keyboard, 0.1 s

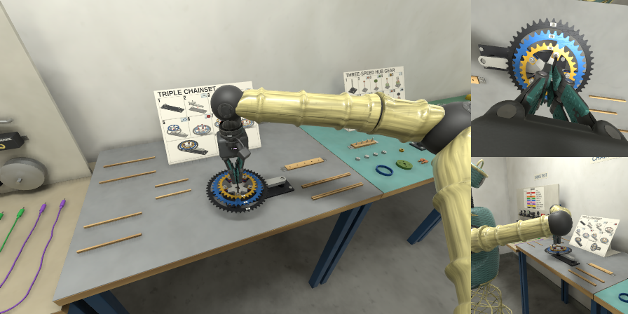R 1 419 481, 8 100 2, -99 8 -15, 4. Base. Camera 1384, 0 59 81, 100 0 0

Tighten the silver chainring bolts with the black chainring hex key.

> a1 q2 x4
